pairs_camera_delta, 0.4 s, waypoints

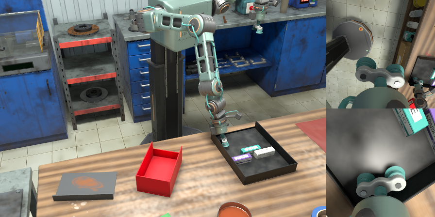R 271 153 1424, 27 90 35, 2 36 -93, 40. L 458 -379 1568, 2 84 54, 19 53 -83, 40. Camera 934, -3 -83 -55

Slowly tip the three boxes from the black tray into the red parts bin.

R: position x=+3 y=+14 z=+8 rotation rx=-0.1 ry=+0.0 rz=+0.0 grip=-40 | L: position x=+0 y=+0 z=+0
